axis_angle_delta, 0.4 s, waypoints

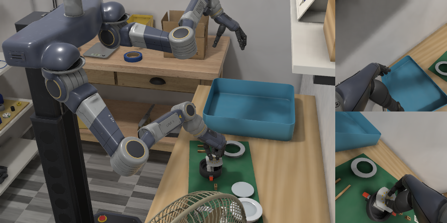R 519 -1 902, 1 1 -100, 98 19 1, 1, tips 15 34 125, 17 57 126, 6 44 65, -10 41 58, -21 40 52. L 512 399 1182, 0 0 -100, -100 0 0, 96, tips 15 12 123, 21 -106 124, 4 -106 125, -13 -107 122, -28 -104 102. Base. Camera 650 -1193 1839, -21 82 -52, 97 23 -2

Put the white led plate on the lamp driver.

right position: -1.2 -0.3 -1.7; rotation: -0.43 0.89 -0.15 0.4; gripper: 0.0; thumb: 0.1 0.9 -0.3; index: 0.1 -0.9 -0.3; middle: 0.0 0.1 -0.2; ring: -0.1 0.1 -0.2; little: 0.0 0.1 -0.1
left position: 0.1 0.0 -0.1
base: 0.0 0.0 0.0
